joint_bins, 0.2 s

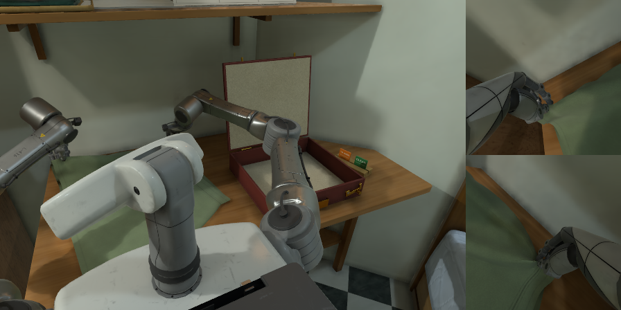R joints 80 52 -63 69 -107 64 -152, 789 -197 64, -1 0 -100, 99 13 -1, 0, tips 19 52 131, 27 61 135, 7 61 134, -11 57 132. L joints 76 43 -52 85 52 -87 58, 804 190 123, 0 0 -100, -99 -13 0, 0, tips 19 -53 130, 33 -59 134, 7 -61 133, -11 -58 131. Torso joints 505. Base. Camera -212 51 659, 76 -38 -52, -44 -90 1

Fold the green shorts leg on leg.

129 130 129 131 129 131 129 0 128 129 128 128 128 128 128 127 128 128 127 128 130 133 132 142 132 117 133 0 128 128 128 128 127 129 128 128 128 128 128 128 128 128 128 128
